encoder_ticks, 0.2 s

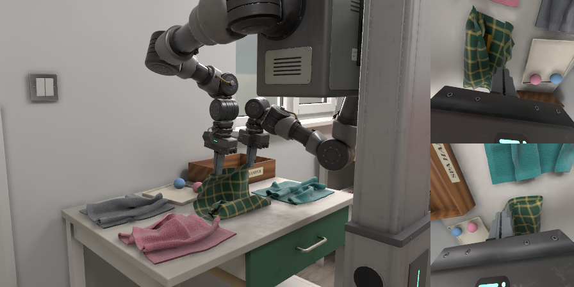R joints 9 -3 -12 112 -7 -113 -73, 463 -168 134, 16 0 -99, -99 -2 -16, 2. L joints 81 -3 -112 91 -70 -17 96, 459 -5 133, 14 1 -99, 99 3 14, 2. Torso joints 868. Base. Camera -420 796 410, 74 -66 -15, -67 -74 0
2149,2019,1906,3326,1970,765,1221,2,2972,2009,775,3080,1254,1853,3142,2,868,0,0,2048

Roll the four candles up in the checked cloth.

2087,2044,1883,3406,1961,791,1252,0,2984,1986,734,3181,1248,1777,3268,3,866,0,0,2048
